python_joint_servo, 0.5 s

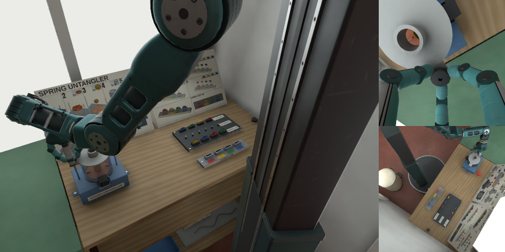R joints 23 30 66 -40 -101 -86, 473 -240 164, 1 0 -100, 54 84 0, 24, tips 0 -22 151, 16 9 151, -17 10 152. Torso joints 824. Base. Camera 107 386 759, -3 -80 -60, -100 4 0
arm.servo_j([0.399, 0.527, 1.156, -0.699, -1.764, -1.501])
arm.gripper.move(0.024)
arm.move_thumb(0.000, -0.022, 0.151)
arm.move_index(0.016, 0.009, 0.151)
arm.move_middle(-0.017, 0.010, 0.152)
torso.move(0.824)
base.move(0.000, 0.000, 0.000)

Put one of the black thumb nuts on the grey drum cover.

arm.servo_j([0.425, 0.644, 0.946, -0.615, -1.954, -1.112])
arm.gripper.move(0.009)
arm.move_thumb(0.000, -0.009, 0.146)
arm.move_index(0.001, 0.001, 0.143)
arm.move_middle(0.000, -0.001, 0.142)
base.move(0.000, 0.000, -0.001)
